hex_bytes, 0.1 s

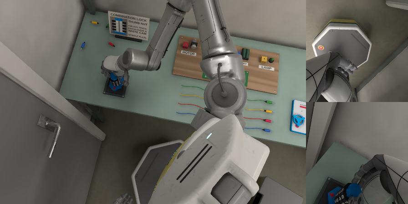R -166 1022 424, 0 100 -1, -93 1 37, 26, tips 15 29 134, 25 71 135, 7 71 135, -11 46 60. L -122 1192 -96, 63 -2 78, -13 -99 9, 104, tips 9 10 133, 25 -112 135, 6 -113 135, -11 -113 131. Base. Camera 1920, 1 96 28, 100 -1 0

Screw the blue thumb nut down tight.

7FA7FC800802801A13E42800800800800800800800800800800800800800800800800800800000800800800800800800800800800800800800800800800
